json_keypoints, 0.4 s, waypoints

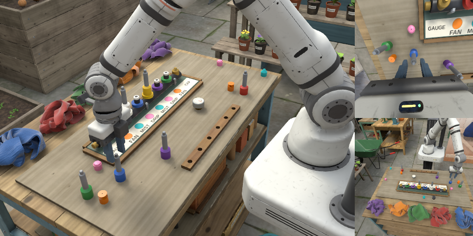R 477 314 109, 0 0 -100, 12 -99 0, 34. Base. Camera -104 746 752, 51 -61 -61, -78 -62 -4
{"arm": {"points": [477.0, 313.9, 229.4, 473.6, 340.9, 109.5, 479.9, 287.7, 109.3]}, "base": [0.0, 0.0, 0.000]}

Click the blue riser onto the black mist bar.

{"arm": {"points": [476.8, 314.7, 201.6, 473.5, 341.7, 81.7, 479.8, 288.6, 81.5]}}
